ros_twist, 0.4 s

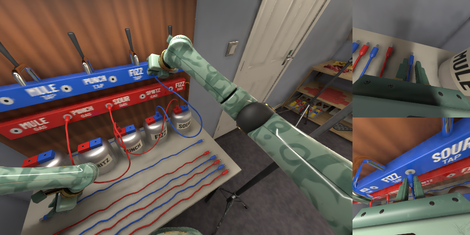R 660 95 392, 62 56 -56, 44 -83 -34, 15. L 225 469 52, -36 71 -61, 89 46 1, 21. Base. Camera 135 -2 614, 72 -1 -69, -2 -100 0

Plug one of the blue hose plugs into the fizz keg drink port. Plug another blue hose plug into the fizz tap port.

right_twist: {linear: {x: 0.041, y: 0.023, z: -0.006}, angular: {x: 0.02, y: -0.03, z: -0.01}}
right_gripper: {position: 0.000}
left_twist: {linear: {x: -0.001, y: 0.000, z: 0.000}, angular: {x: 0.00, y: 0.00, z: 0.00}}
left_gripper: {position: 0.021}
cmd_vel: {linear: {x: -0.001, y: 0.000}, angular: {z: -0.001}}
